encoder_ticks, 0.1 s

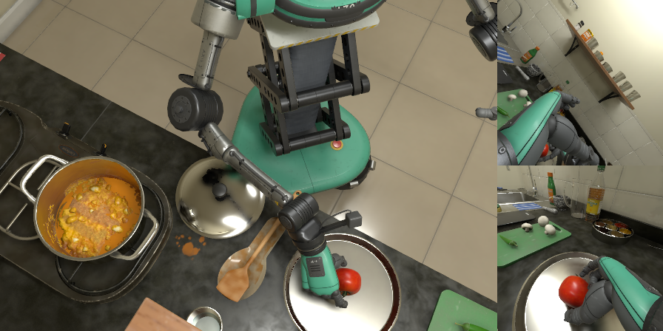R joints 44 32 -37 86 34 -55 60, 647 -151 868, 16 48 -87, 95 -31 0, 49, tips 15 1 125, 15 86 126, 6 44 67, -10 42 59, -22 41 54. L joints 41 31 -10 109 -93 48 -117, 545 84 1226, -3 -100 6, -100 3 -2, 96, tips 15 12 123, 21 -106 124, 4 -106 125, -13 -107 122, -28 -104 102. Torso joints 259. Camera 771 -392 1939, -38 10 -92, 27 96 0
2547,2416,1623,3027,2438,1417,2729,49,15,1,125,15,86,126,6,44,67,-10,42,59,-22,41,54,2513,2402,1936,3288,987,2596,711,96,15,12,123,21,-106,124,4,-106,125,-13,-107,122,-28,-104,102,259

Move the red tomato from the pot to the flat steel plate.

2547,2416,1623,3027,2438,1417,2729,54,15,0,125,15,91,125,6,44,73,-10,39,63,-21,39,58,2513,2402,1936,3288,987,2596,711,96,15,12,123,21,-106,124,4,-106,125,-13,-107,122,-28,-104,102,259
